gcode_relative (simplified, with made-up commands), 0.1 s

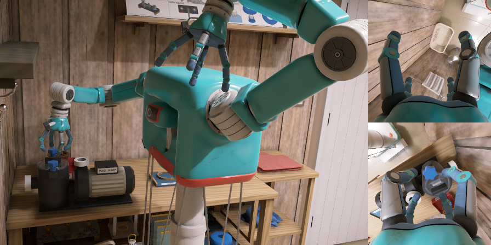R 401 -364 267, 12 -3 -99, 25 -97 6, 65, tips 0 -40 123, 39 0 123, 0 39 123, -39 0 123. L 176 329 633, 40 14 -91, -43 -84 -32, 126, tips 0 73 123, 73 0 123, 0 -73 123, -73 0 123. Base. Camera 485 1003 709, -39 -89 -23, -92 39 6

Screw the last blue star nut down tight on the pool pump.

T1 G91 G1 X-3.5 Y0.8 Z5.1 A-0.7 B-0.2 C4.3 S65.9
